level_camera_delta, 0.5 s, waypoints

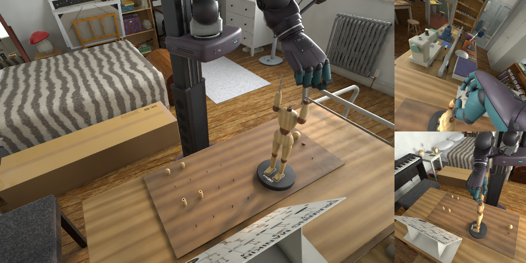R 270 312 523, 24 97 8, 31 0 -95, 12, tips 17 27 106, 17 66 108, 6 42 70, -10 41 61, -22 40 55. Base. Camera 721, -5 64 76, 100 8 0

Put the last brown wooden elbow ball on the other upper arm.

R552587566475461547501t500500500i500501500m500501503r500499505l500500504
